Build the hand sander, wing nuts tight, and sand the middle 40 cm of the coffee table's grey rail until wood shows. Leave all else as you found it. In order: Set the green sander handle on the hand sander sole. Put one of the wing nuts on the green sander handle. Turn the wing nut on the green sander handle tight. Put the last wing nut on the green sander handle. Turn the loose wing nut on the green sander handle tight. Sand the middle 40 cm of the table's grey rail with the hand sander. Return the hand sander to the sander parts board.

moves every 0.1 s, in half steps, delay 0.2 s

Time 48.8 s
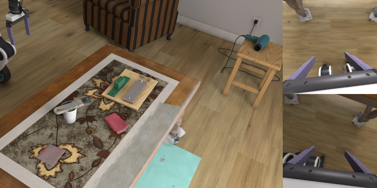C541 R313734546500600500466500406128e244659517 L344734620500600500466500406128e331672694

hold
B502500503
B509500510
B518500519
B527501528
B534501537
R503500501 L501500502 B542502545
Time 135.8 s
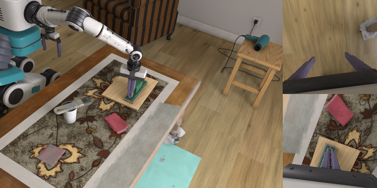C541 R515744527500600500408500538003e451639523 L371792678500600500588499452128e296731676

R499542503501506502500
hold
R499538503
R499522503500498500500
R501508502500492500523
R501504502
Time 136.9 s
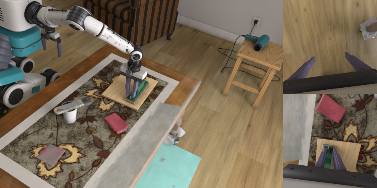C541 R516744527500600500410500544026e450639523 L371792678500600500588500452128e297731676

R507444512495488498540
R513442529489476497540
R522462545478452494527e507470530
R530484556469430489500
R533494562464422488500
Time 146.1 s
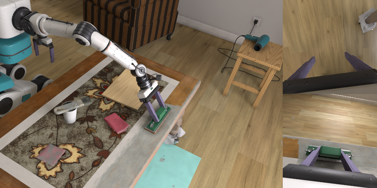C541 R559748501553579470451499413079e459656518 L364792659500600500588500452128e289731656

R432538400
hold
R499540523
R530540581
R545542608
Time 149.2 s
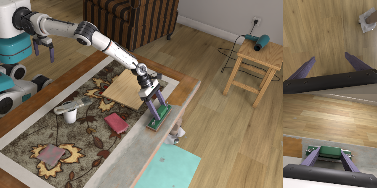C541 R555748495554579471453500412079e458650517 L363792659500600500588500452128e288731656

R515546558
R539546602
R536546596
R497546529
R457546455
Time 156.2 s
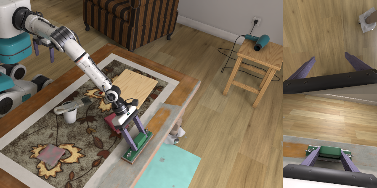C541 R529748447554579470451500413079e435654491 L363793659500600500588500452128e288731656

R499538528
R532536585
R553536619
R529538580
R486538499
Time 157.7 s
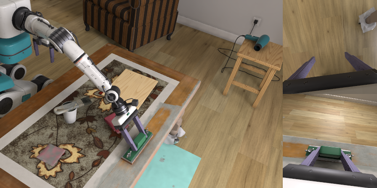C541 R530748450554578469450500413079e438652494 L363792659500600500588500452128e288731656

R454538445
R501538527
R535536586
R553536619
R542538603
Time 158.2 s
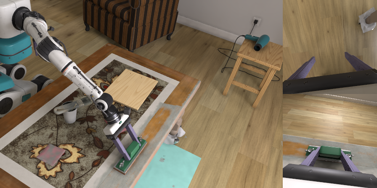C541 R525748440554578470451500413079e433654489 L364792659500600500588500452128e289731656

R519538560
hold
hold
R495538516
R477538483
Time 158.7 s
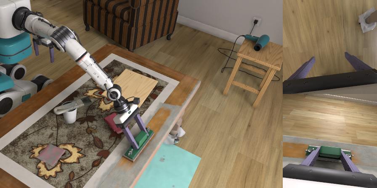C541 R532748453554578469450500413079e440650496 L363792659500600500588500452128e289731656

R456538440
R437540404
R440540414 L502498499
R477538483
R518536559
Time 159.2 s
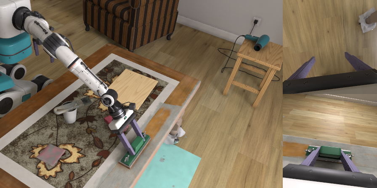C541 R525748439554578470452500412079e429659486 L363792659500600500588499452128e289731656

R547536609 L500500500
R551538611
R509538538 L498500501
R468536465
R442538418
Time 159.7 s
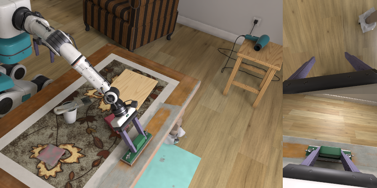C541 R531748450554578469450500413079e438653493 L364792659500600500588500452128e289731656

R437538413 L502498499
R476538486
R518536559
R546536607
R547536609
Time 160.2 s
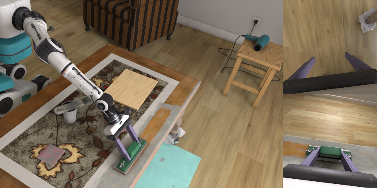C541 R524748437554578470451500413079e430657487 L364792659500600500588500452128e289731656

R510536540 L500500500
R470536466
R442536418
R437538413
R478536485
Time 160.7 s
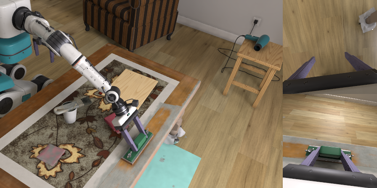C541 R528748445554578470452500412079e431658487 L363792659500600500588500452128e288731656

R519536560
R546536607 L502500499
R549536608
R510536540 L500500500
R468536465
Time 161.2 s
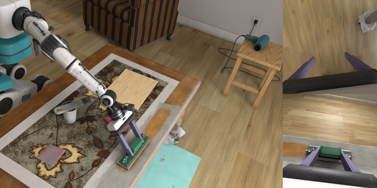C541 R530748448554578469450500413079e436653492 L364792659500600500588500452128e289731656

R442536418
R437538413
R475536484
R518536559
R546536607
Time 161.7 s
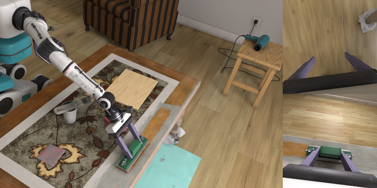C541 R523748437554578470452500412079e427660485 L363792659500600500588499452128e289731656

R553536615
R532536580
R511538546
hold
hold
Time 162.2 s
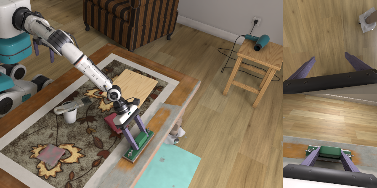C541 R532748453554578469450500413079e438653493 L363792659500600500588500452128e289731656

R499536519
R496534488
R496532454
R490534426
R484532420
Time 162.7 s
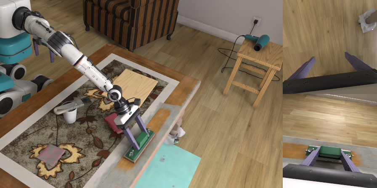C541 R533748448554579470452500412079e436658491 L363792659500600500588500453128e288731656

R482532416 L502498499
R486532428
R509532495
R532530564 L500500500
R551530607
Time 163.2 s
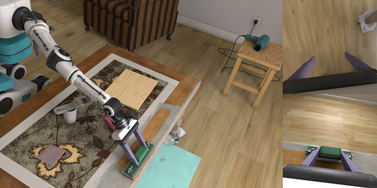C541 R532748431554579470451500413079e436674490 L364792659500600500588500452128e289731656

R551530611 L498500501
R513530541
R471530463
R445530414
R437530409 L502500499
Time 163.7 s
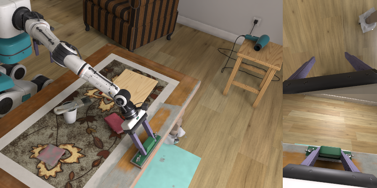C541 R540748442554579470452500412079e439670493 L363792659500600500588500453128e288731656

R476530481 L502500499
R519528556
R544528603
R549530608
R512528539
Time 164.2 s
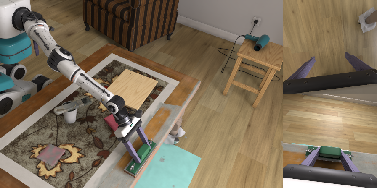C541 R538748440554579469450500413079e438670491 L364792659500600500588500452128e289731656

R471528463
R443528415
R437528409
R479528482504502507500
R520528558
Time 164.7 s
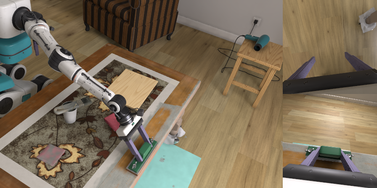C541 R534748432554579471453500412079e436675490 L363792659500600500588500452128e289731656

R546528602
R548528606
R512528539 L500500500
R471528463
R445528414
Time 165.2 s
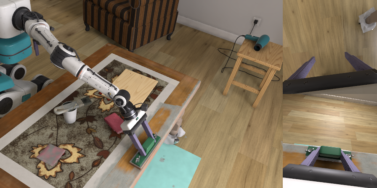C541 R541748445553579469450500413079e440670493 L363792659500600500588500452128e289731656

R437528409
R476528481
R519528556
R546528602
R548528606
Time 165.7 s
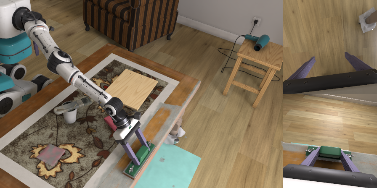C541 R535748434554579469450500413079e436674490 L364792659500600500588500452128e289731656

R509528538
R471528463
R445528414
R439528408
R476528481
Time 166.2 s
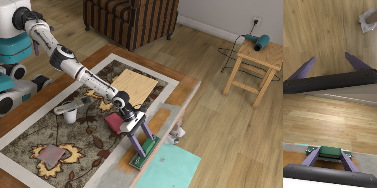C541 R536748437554579471452500412079e437675491 L363792659500600500588500452128e288731656

R517528557
R545528601
R554528612
R534528579
R512528543
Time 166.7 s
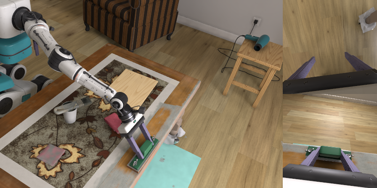C541 R540748445553579469450500413079e439671492 L363792659500600500588500452128e289731656

hold
hold
R499528514
R479528477
R457528437504494507500
